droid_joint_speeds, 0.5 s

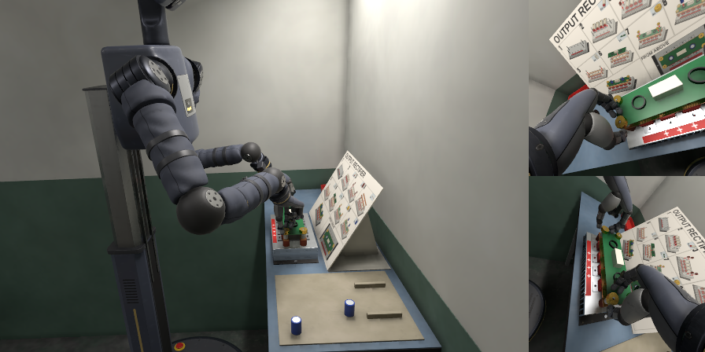R joints 32 37 -71 108 38 -49 6, 397 -33 959, 0 0 -100, 48 88 0, 29, tips 14 25 124, 24 69 126, 6 69 125, -10 40 66, -21 39 60. L joints -15 14 -19 121 -14 -72 37, 390 182 959, 0 0 -100, -98 -21 0, 30, tips 15 -24 124, 24 -69 125, 6 -70 125, -10 -40 66, -22 -39 60. Torso joints 924. Base. Camera 369 -1039 1475, -3 95 -32, 100 2 -4

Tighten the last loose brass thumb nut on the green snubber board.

[0.04, 0.01, -0.04, -0.03, 0.09, 0.06, -0.13, 0.81, 0.002, 0.008, 0.000, 0.000, -0.014, -0.002, 0.000, -0.012, 0.000, 0.000, 0.000, 0.000, 0.000, 0.000, 0.000, 0.00, 0.00, 0.00, 0.00, 0.00, 0.00, 0.00, 0.69, 0.000, 0.000, 0.000, 0.000, 0.000, 0.000, 0.000, 0.000, 0.000, 0.000, 0.000, 0.000, 0.000, 0.000, 0.000, 0.000, 0.000, 0.000, 0.000]
